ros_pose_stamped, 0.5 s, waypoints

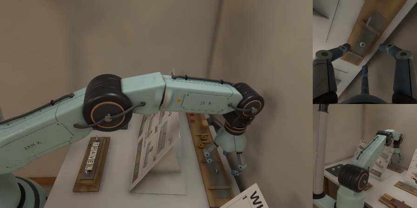R 650 18 82, -1 0 -100, 99 -12 -1, 76, tips 0 -46 147, 40 23 147, -40 23 146. Base. Camera 351 -364 618, 14 81 -58, 99 -17 1
pose: {position: {x: 0.6504, y: 0.0182, z: 0.0819}, orientation: {x: -0.750, y: -0.662, z: 0.003, w: 0.005}}
gripper: {position: 0.0761}
thumb: {thumb_x: 0.0000, thumb_y: -0.0462, thumb_z: 0.1467}
index: {index_x: 0.0399, index_y: 0.0233, index_z: 0.1467}
middle: {middle_x: -0.0396, middle_y: 0.0230, middle_z: 0.1465}
base: {forward: 0.0000, left: 0.0000, turn_left: 0.000}

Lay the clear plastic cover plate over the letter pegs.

pose: {position: {x: 0.6504, y: 0.0195, z: 0.0257}, orientation: {x: -0.752, y: -0.659, z: 0.001, w: 0.002}}
gripper: {position: 0.0762}
thumb: {thumb_x: 0.0000, thumb_y: -0.0458, thumb_z: 0.1467}
index: {index_x: 0.0393, index_y: 0.0232, index_z: 0.1467}
middle: {middle_x: -0.0395, middle_y: 0.0228, middle_z: 0.1464}
base: {forward: -0.0001, left: 0.0001, turn_left: 0.000}
